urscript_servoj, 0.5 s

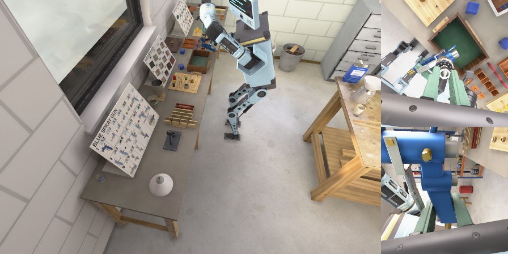R joints 44 40 -27 127 113 -54 -155, 360 -53 1046, -7 99 -8, 25 -6 -97, 28. L joints 145 -1 -93 74 121 -95 110, 438 -72 1186, 1 0 -100, 56 -83 1, 17. Torso joints 438. Base. Camera 255 1608 2079, 10 -60 -79, -98 -18 1
servoj([0.7620, 0.7006, -0.4773, 2.2185, 1.9714, -0.9413, -2.7134]) # right
rq_move(189) # right
servoj([2.5354, -0.0133, -1.6246, 1.2965, 2.1201, -1.6586, 1.9162]) # left
rq_move(215) # left
set_torso([0.438])
set_base([0.000, 0.000, 0.0000])

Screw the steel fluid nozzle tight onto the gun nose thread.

servoj([0.7624, 0.7008, -0.4768, 2.2199, 1.9709, -0.9407, -2.7168]) # right
rq_move(254) # right
servoj([2.5269, -0.0088, -1.6280, 1.3127, 2.1131, -1.6476, 1.9239]) # left
rq_move(254) # left
